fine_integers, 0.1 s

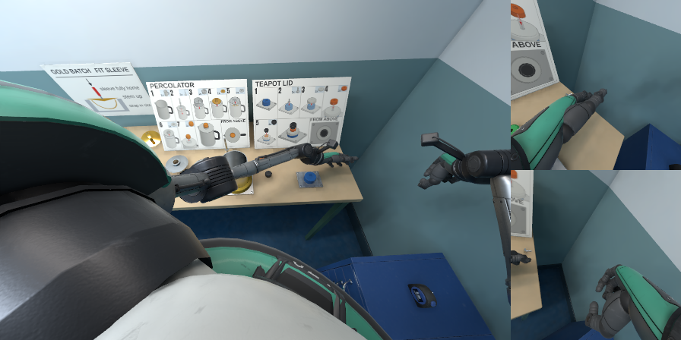R 547 -250 1000, 0 0 -100, 97 -25 0, 10, tips 18 29 106, 18 65 108, 6 44 74, -10 40 66, -21 39 60. L 564 -68 868, -14 -80 -59, -99 9 11, 23, tips 69 -88 87, 31 -122 114, 6 -130 121, -20 -123 116, -44 -104 100. Base. Head 31 54. Camera 70 37 1433, 49 30 -82, 51 -86 -1
54710,-24957,99960,24832,19229,83,977,1779,2932,10623,1775,6453,10777,644,4364,7446,-981,4042,6598,-2092,3942,5979,56387,-6787,86760,15895,-16510,6858,2324,6862,-8814,8664,3091,-12235,11431,560,-13043,12073,-2005,-12280,11562,-4410,-10377,9976,0,0,0,5380,9468

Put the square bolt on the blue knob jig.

54698,-24950,99972,24830,19229,85,970,1783,2912,10632,1755,6456,10814,641,4364,7392,-985,4037,6564,-2143,3947,5940,56066,-6800,88615,15893,-16516,6860,2329,6871,-8806,8667,3087,-12255,11421,552,-12986,12108,-1981,-12244,11590,-4412,-10392,9967,-10,4,-1,5385,9466
